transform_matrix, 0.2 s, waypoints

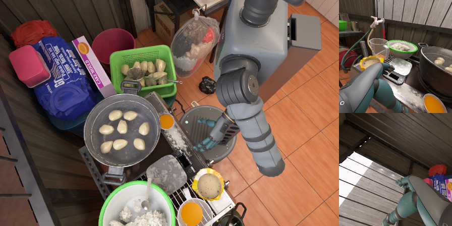R 468 -84 1340, 50 85 15, 87 -49 -10, 96, tips 15 -12 123, 21 106 124, 4 106 125, -13 107 122, -28 104 102. L 115 216 868, 70 7 -71, 3 -100 -7, 96, tips 15 14 122, 21 -109 122, 4 -111 123, -13 -109 121, -28 -107 101. Camera 183 470 1750, 7 -34 -94, -98 -20 -1
right matrix: 0.015 0.868 0.496 0.468 -0.184 -0.485 0.855 -0.084 0.983 -0.104 0.152 1.340; gripper: 0.096; thumb: 0.015 -0.012 0.123; index: 0.021 0.106 0.124; middle: 0.004 0.106 0.125; ring: -0.013 0.107 0.122; little: -0.028 0.104 0.102
left matrix: 0.712 0.027 0.702 0.115 -0.027 -0.997 0.067 0.216 0.702 -0.067 -0.709 0.868; gripper: 0.096; thumb: 0.015 0.014 0.122; index: 0.021 -0.109 0.122; middle: 0.004 -0.111 0.123; ring: -0.013 -0.109 0.121; little: -0.028 -0.107 0.101

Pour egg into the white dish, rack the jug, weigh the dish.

right matrix: 0.014 0.868 0.496 0.468 -0.183 -0.485 0.855 -0.083 0.983 -0.103 0.152 1.340
left matrix: 0.885 0.004 0.466 0.173 -0.033 -0.997 0.072 0.176 0.465 -0.080 -0.882 0.858; gripper: 0.088; thumb: 0.015 -0.004 0.125; index: 0.021 -0.099 0.126; middle: 0.004 -0.105 0.124; little: -0.028 -0.107 0.100
